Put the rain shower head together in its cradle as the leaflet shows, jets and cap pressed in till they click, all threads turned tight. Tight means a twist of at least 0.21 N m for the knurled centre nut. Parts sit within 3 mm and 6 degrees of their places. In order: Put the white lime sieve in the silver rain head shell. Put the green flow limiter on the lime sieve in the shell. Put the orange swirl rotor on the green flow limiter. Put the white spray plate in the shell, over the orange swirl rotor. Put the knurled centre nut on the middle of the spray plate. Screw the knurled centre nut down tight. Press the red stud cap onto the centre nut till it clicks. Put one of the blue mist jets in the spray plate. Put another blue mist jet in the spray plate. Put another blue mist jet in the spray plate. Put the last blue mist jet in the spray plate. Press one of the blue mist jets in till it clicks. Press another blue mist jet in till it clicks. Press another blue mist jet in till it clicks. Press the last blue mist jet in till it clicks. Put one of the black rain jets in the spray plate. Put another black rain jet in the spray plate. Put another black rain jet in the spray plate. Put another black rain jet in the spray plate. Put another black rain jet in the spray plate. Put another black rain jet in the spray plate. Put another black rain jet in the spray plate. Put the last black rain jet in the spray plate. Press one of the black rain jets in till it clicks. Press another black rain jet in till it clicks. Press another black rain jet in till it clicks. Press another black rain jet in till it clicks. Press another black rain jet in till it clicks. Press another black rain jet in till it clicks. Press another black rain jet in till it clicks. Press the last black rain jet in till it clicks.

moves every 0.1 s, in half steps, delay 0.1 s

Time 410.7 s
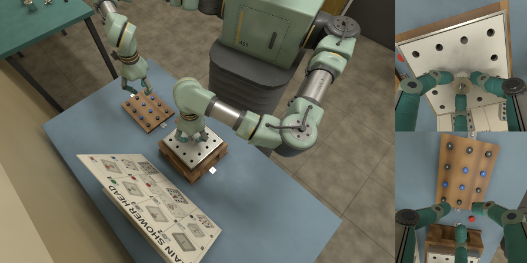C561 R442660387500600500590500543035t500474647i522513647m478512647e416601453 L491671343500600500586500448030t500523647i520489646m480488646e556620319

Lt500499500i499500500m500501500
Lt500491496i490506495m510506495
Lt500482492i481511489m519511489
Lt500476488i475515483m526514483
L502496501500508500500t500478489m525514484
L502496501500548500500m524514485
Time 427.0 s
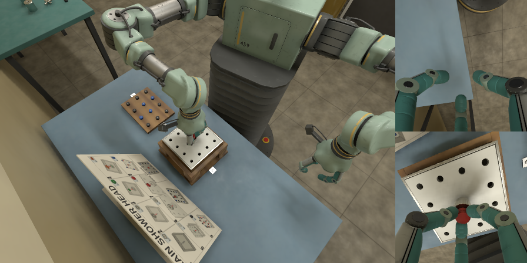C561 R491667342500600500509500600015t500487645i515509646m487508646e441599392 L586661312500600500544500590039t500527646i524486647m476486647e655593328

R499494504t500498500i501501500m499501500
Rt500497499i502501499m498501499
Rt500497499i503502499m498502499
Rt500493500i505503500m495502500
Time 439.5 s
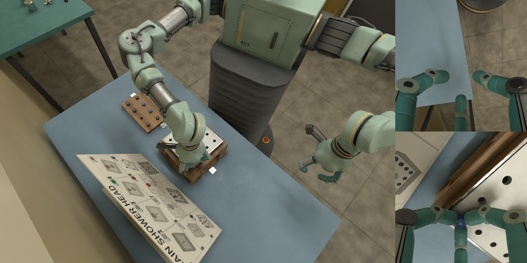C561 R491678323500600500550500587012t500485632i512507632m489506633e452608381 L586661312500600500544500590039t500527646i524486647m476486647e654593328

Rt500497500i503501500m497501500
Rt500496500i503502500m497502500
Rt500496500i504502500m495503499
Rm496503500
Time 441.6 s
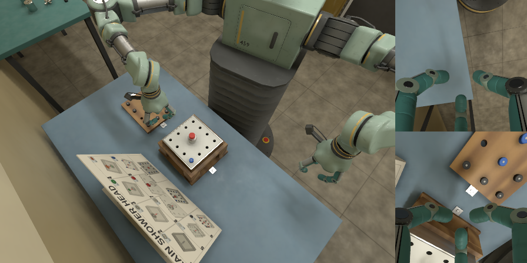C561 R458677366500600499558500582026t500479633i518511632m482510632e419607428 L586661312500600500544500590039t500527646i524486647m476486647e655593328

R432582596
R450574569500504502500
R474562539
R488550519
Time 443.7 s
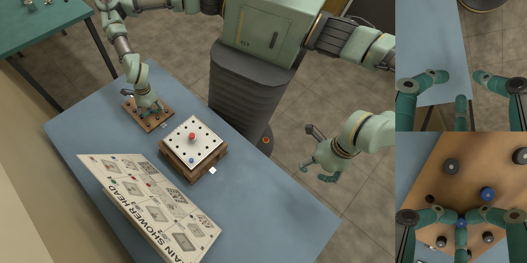C561 R443700388500600500562500579012t500486633i513507633m488507633e416618449 L586661312500600500544500590039t500527646i524486647m476486647e655593328

Rt500505495i492495493m508495493
Rt500506496i491495494
Ri492496495
hold
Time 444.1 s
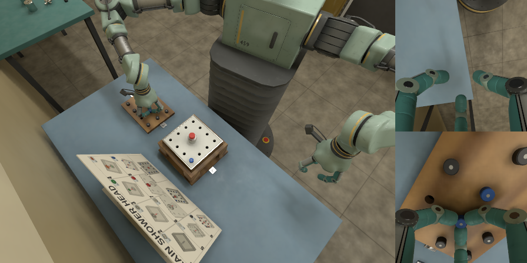C561 R442700388500600500562500579011t500486632i512507631m489506632e416618449 L586661312500600500544500590039t500527646i524486647m476486647e655593328

R500492500
R500484502
R502472500
R504458501
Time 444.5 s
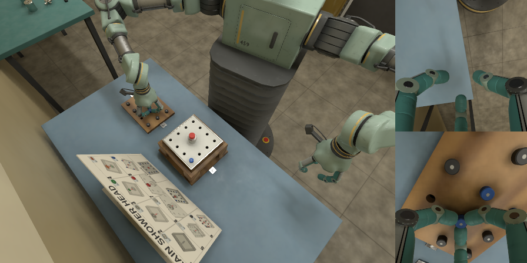C561 R442699388500600500562500579011t500486632i512507632m488506632e416617449 L586661312500600500544500590039t500527646i524486647m476486647e655593328

R518444490
R541430474500498500500
R572422455500496500500
R596418437500494500500e514464394
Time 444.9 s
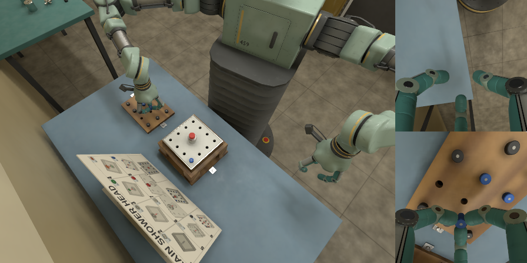C561 R446689385500600499561501579011t500486632i512507632m488506632e416614448 L586661312500600500544500590039t500527646i524486647m476486647e655593328

R613420429502492500500e526460371
R619422421500492500500e534458363
R624430422500492500500
R626432422500494498500
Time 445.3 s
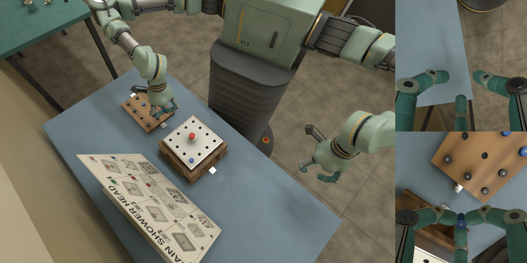C561 R464677373500600500558500582011t500486632i512507632m488506632e419608429 L586661312500600500544500590039t500527646i524486647m476486647e654592328

R628440421500494498500
R629446419500492498500 L501498504
R631456416500492500500
R632466416500492500500
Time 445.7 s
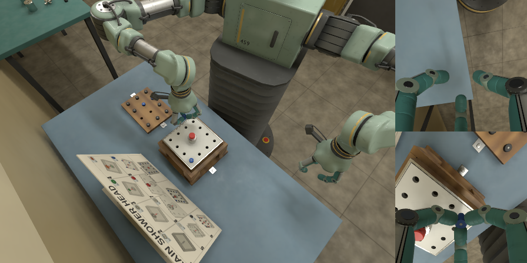C561 R483668361500600500555500583011t500486632i512507632m488506632e429602406 L586661312500600500544500590039t500527646i524486647m476486647e654592328

R626486422500492500500
R609508432
R581528450500496498500
R547538471
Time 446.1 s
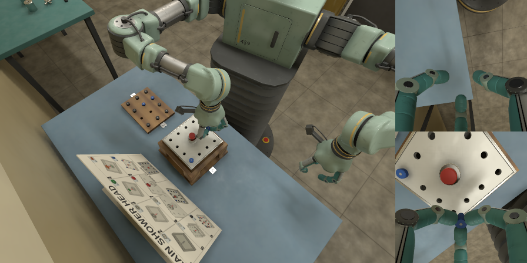C561 R507665346499600501551500586011t500486632i512507632m488506632e447600386 L587661312500600500544500590039t500527646i524486647m476486647e655592328

R520534487498498499500
R506520499
hold
R501500504
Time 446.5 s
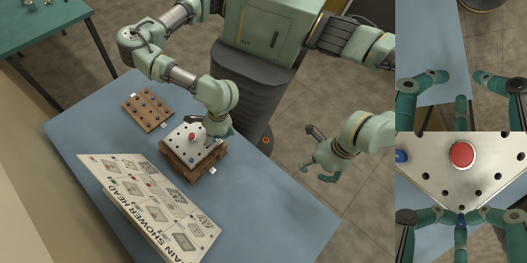C561 R511670343500600500550500586011t500486632i512507632m488506632e452605381 L586661312500600500544500590039t500527646i524486647m476486647e654592328

hold
hold
hold
hold
R497498505
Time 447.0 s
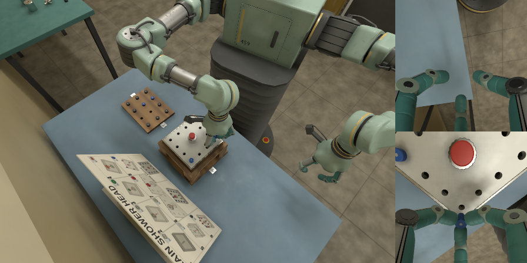C561 R511671343500600500550500587011t500486632i512507632m488506632e452605381 L587661312500600500544500590039t500527646i524486647m476486647e655592328

hold
hold
hold
R499506502i493495495m508497495
R499516504
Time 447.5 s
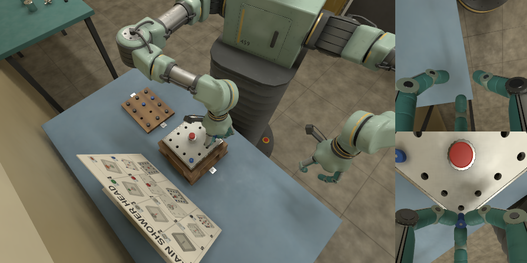C561 R511671343500600500550500587011t500486632i512507632m488506632e452605381 L586661312500600500544500590039t500527646i524486647m476486647e654592328

R499522504
R499522504500502500500
R499518502500514500500
R499514502500526500500
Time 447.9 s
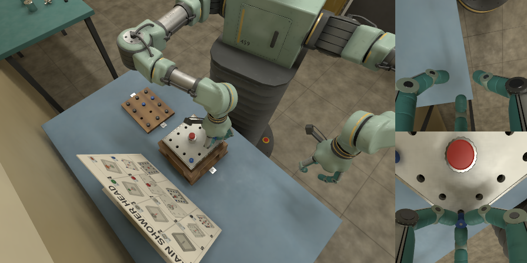C561 R511674343500600500551500586011t500486632i512506632m489506632e452607381 L586661312500600500544500590039t500527646i524486647m476486647e654592328

R500512502500538500500
R500510502500540500500
R501508504500542500500
R499508504500540500500
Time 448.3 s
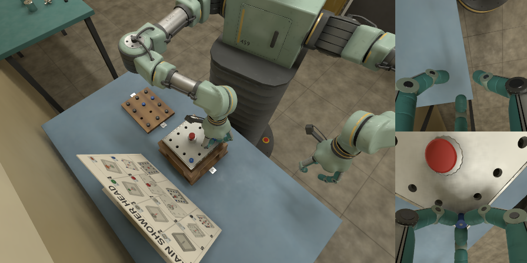C561 R511677343500600500567500574011t500486631i512506631m489506631e452610381 L586661312500600500544500590039t500527646i524486647m476486647e654592328

R499506504500528500500
hold
hold
Rm507496496
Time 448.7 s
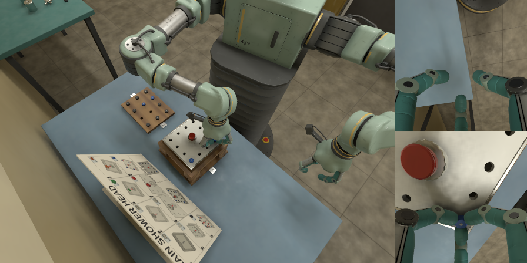C561 R511678343500600500578500563011t500486632i512506631m489506631e452613381 L586661312500600500544500590039t500527646i524486647m476486647e654592328

hold
hold
R499498502t500502499i496498498m504498498
Rt500500499i500499500m501500500
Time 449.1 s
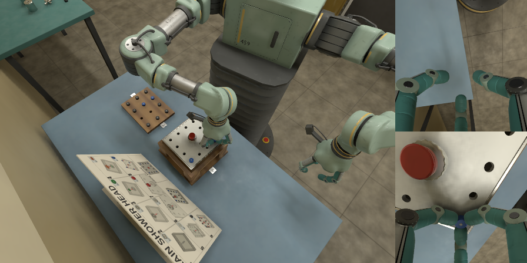C561 R511678343500600500578500563011t500486632i512506631m488506632e452613381 L586661312500600500544500590039t500527646i524486647m476486647e654592328

Rt500498500i501501500m499501500
Rt500497500i502501500m498501500
Rt500496500i503502499m497502499
Rt500496500i505502500m495503500
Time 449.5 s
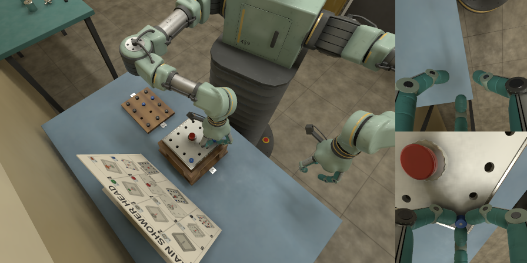C561 R511678343500600500578500563015t500484632i514508632m486507632e452613381 L586661312500600500544500590039t500527646i524486647m476486647e654592328

Rt500497500i504502500
Rt500498501i503502501
hold
hold
R499486504
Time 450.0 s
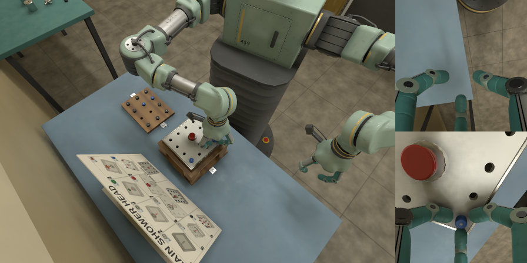C561 R511678343500600500578500563025t500480633i518510632m482510632e452613381 L586661312500600500544500590039t500527646i524486647m476486647e654592328

R499468504
R484442512500502500500
R464418529500504500500
R428422552500508500500
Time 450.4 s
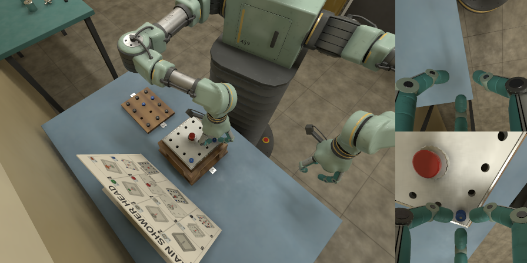C561 R510674343500600500578500563025t500479633i518510632m482510632e451610381 L586661312500600500544500590039t500527646i524486647m476486647e654592328

R396444575500512500500
R372482593500514500500
R361510600500514500500
R361530600500514500500
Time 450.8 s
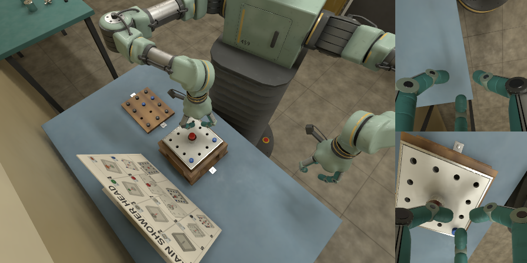C561 R492664356500600500582500557025t500479633i518510632m482510632e438603394 L586661312500600500544500590039t500527646i524486647m476486647e654592328

R363544599502514500500
R367554599502514500500
R368560596500514500500
R368566594500514502500
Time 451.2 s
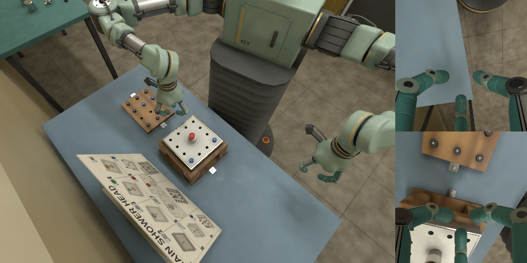C561 R472671370501600500586500551025t500479633i518510632m482510632e422607420 L586661312500600500544500590039t500527646i524486647m476486647e655592328

R370570594500514502500
R373574591500514502500
R379576588500512500500
R395574578500510502500
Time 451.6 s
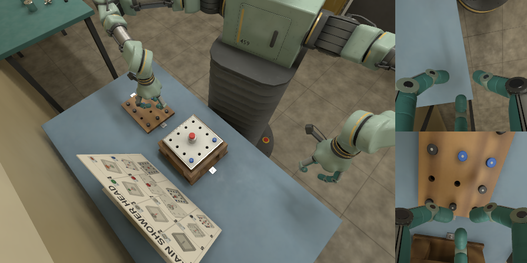C561 R448684387501600500590499543025t500479633i518510632m482510632e416613446 L586661312500600500544500590039t500527646i524486647m476486647e655592328

R418568562500508502500
R448558541500506502500
R472550521
R491536506
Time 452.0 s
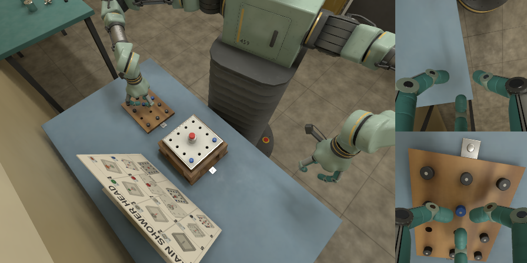C561 R434696397501600500592499539025t500479633i518510632m482510632e416617462 L586661312500600500544500590039t500527646i524486647m476486647e655592328

R499520502
hold
hold
R502498501t500499500
hold
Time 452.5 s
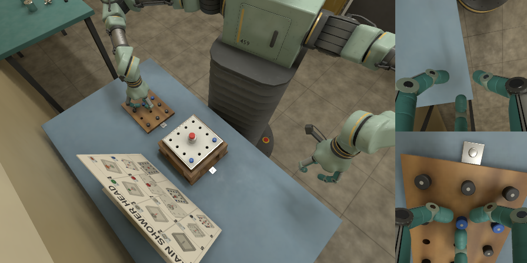C561 R433700397500600500592500539025t500480633i518510632m482510632e416619462 L586661312500600500544500590039t500527646i524486647m476486647e654592328

hold
hold
R502498500
R504498499
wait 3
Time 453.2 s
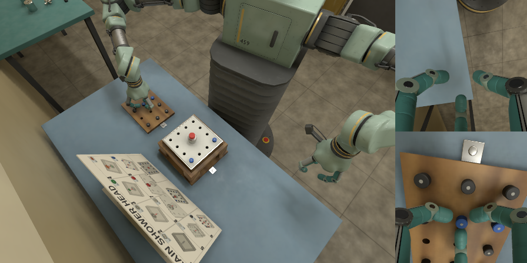C561 R434700397500600500592500539026t500479632i518510632m482510632e416619462 L586661312500600500544500590039t500527646i524486647m476486647e654592328

Rt500504500i497498500m504498500
Rt500505500i496498500
Ri496498500m504498500
Rt500504500i496498500m504498500
Rt500504500i496498500m504498500
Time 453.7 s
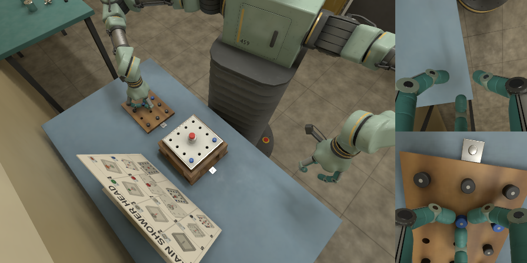C561 R434700397500600500592500539019t500483632i516509632m485508632e416619462 L586661312500600500544500590039t500527646i524486647m476486647e654592328

Rt500504500i496498500m504498500
Rt500499500i499500500m501500500
Rt500501498i496498497m504498497
Rt500504496i493496494m507496494
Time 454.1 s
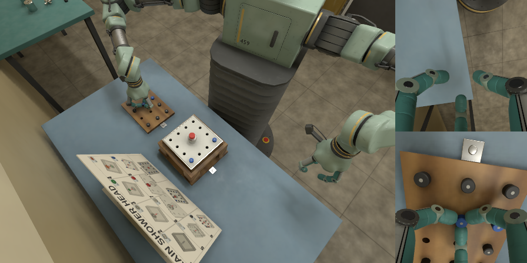C561 R434700397500600500592500539013t500485633i513508633m488507633e416619462 L586661312500600500544500590039t500527646i524486647m476486647e654592328

Rt500506495i491495493m509495493
Rt500505497i492495495m508496495
hold
R500496502
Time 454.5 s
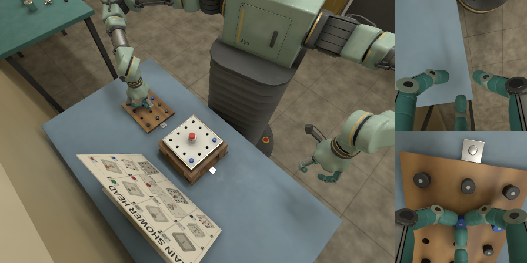C561 R434700397500600500592500539011t500486631i512507631m489506631e416619462 L586661312500600500544500590039t500527646i524486647m476486647e654592328

R500488502i493496495
R500478502
R506464499
R515454492500498500500e497480488
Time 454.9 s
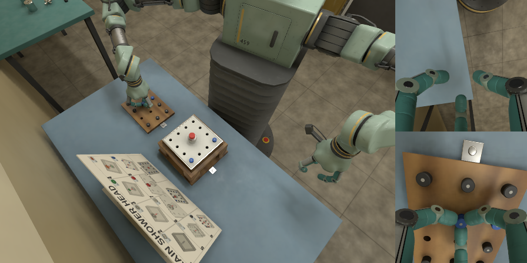C561 R434698397500600500592500539011t500486631i512507631m489506631e416619462 L586661312500600500544500590039t500527646i524486647m476486647e654592328

R544446476500494500500e496480464
R576442456500490500500e496478429
R609438438500484500500
R625436428500482500500
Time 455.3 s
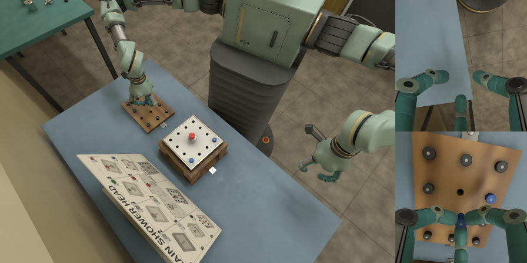C561 R441689392500600500591500542011t500486631i512507631m489506631e416616458 L586661312500600500544500590039t500527646i524486647m476486647e655592328

R634436424500480500500
R638438421500482500500
R640440420500482498500
R638444423500482498500
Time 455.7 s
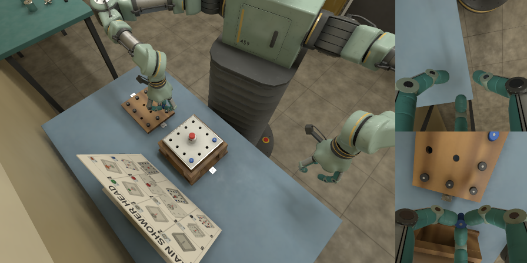C561 R464679379500600500586500552011t500486631i512507631m489506631e417612435 L586661312500600500544500590039t500527646i524486647m476486647e654592328

R629452429500482498500
R615462437500484500500
R587474451500486500500e556482403
R560486468
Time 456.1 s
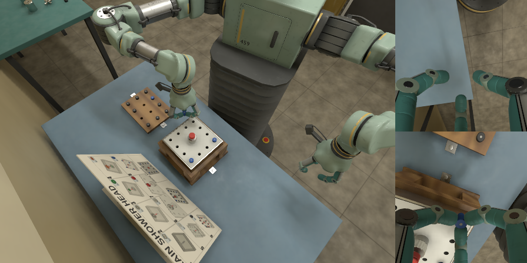C561 R483672368500600500580500559011t500486631i512507631m489506631e427609410 L586661312500600500544500590039t500527646i524486647m476486647e655592328

R533494484
R513498495500498498500
hold
hold
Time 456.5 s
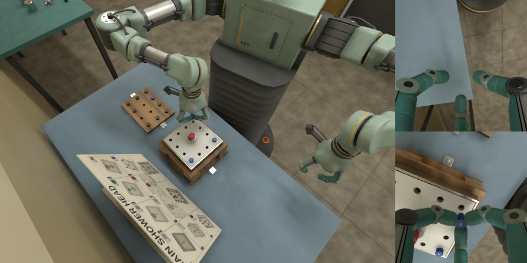C561 R491671363500600500578500563011t500486631i512507631m489506631e432607401 L586661312500600500544500590039t500527646i524486647m476486647e655593328

hold
hold
hold
hold
R497498505
